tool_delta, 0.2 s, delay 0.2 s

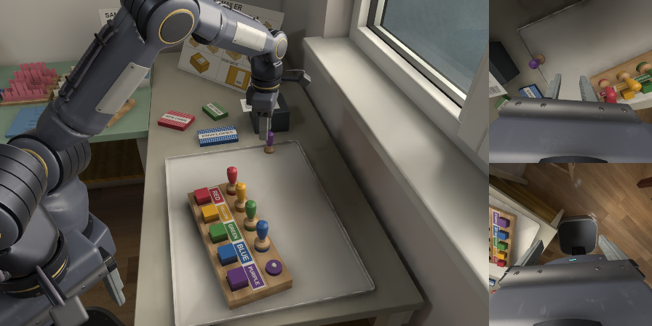R -213 437 224, 0 100 0, -64 0 -77, 110. L 41 543 795, 0 100 0, -21 0 -98, 36. Base. Camera 688, -1 63 77, 100 2 0

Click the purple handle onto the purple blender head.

R500500500 L497413528500500495500 B500500500
